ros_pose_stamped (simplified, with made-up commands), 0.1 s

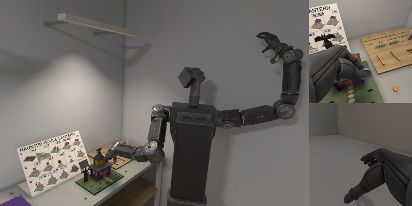R 126 -362 960, 96 28 -6, -8 45 89, 81, tips 13 -10 103, 18 89 104, 3 90 105, -11 90 102, -24 88 86. L 64 502 146, 50 -18 -85, -38 -92 -3, 0, tips 12 -34 105, 13 -46 106, 6 -37 56, -8 -35 50, -18 -34 45. Base. Camera -1123 108 818, 97 11 -21, 12 -99 6
right_pose: {position: {x: 0.1256, y: -0.3619, z: 0.9597}, orientation: {x: 0.288, y: 0.667, z: 0.440, w: 0.527}}
right_gripper: {position: 0.0806}
right_thumb: {thumb_x: 0.0126, thumb_y: -0.0104, thumb_z: 0.1033}
right_index: {index_x: 0.0177, index_y: 0.0891, index_z: 0.1042}
right_middle: {middle_x: 0.0033, middle_y: 0.0897, middle_z: 0.1052}
right_ring: {ring_x: -0.0105, ring_y: 0.0900, ring_z: 0.1021}
right_little: {little_x: -0.0237, little_y: 0.0879, little_z: 0.0857}
left_pose: {position: {x: 0.0641, y: 0.5017, z: 0.1456}, orientation: {x: 0.941, y: -0.191, z: 0.275, w: 0.042}}
left_gripper: {position: 0.0000}
left_thumb: {thumb_x: 0.0120, thumb_y: -0.0341, thumb_z: 0.1053}
left_index: {index_x: 0.0135, index_y: -0.0460, index_z: 0.1062}
left_middle: {middle_x: 0.0056, middle_y: -0.0368, middle_z: 0.0559}
left_ring: {ring_x: -0.0080, ring_y: -0.0347, ring_z: 0.0497}
left_little: {little_x: -0.0182, little_y: -0.0340, little_z: 0.0450}
base: {forward: 0.0000, left: 0.0000, turn_left: 0.000}

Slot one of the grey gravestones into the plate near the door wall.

right_pose: {position: {x: 0.1258, y: -0.3620, z: 0.9596}, orientation: {x: 0.289, y: 0.668, z: 0.439, w: 0.527}}
right_index: {index_x: 0.0178, index_y: 0.0890, index_z: 0.1043}
right_middle: {middle_x: 0.0033, middle_y: 0.0896, middle_z: 0.1053}
right_ring: {ring_x: -0.0106, ring_y: 0.0899, ring_z: 0.1022}
right_little: {little_x: -0.0237, little_y: 0.0878, little_z: 0.0858}
left_pose: {position: {x: 0.0011, y: 0.5292, z: 0.1384}, orientation: {x: 0.941, y: -0.192, z: 0.276, w: 0.041}}
left_gripper: {position: 0.0003}
left_thumb: {thumb_x: 0.0134, thumb_y: -0.0427, thumb_z: 0.1029}
left_index: {index_x: 0.0155, index_y: -0.0376, index_z: 0.1037}
left_middle: {middle_x: 0.0055, middle_y: -0.0368, middle_z: 0.0558}
left_ring: {ring_x: -0.0081, ring_y: -0.0343, ring_z: 0.0499}
left_little: {little_x: -0.0180, little_y: -0.0340, little_z: 0.0450}
base: {forward: -0.0001, left: 0.0003, turn_left: 0.000}
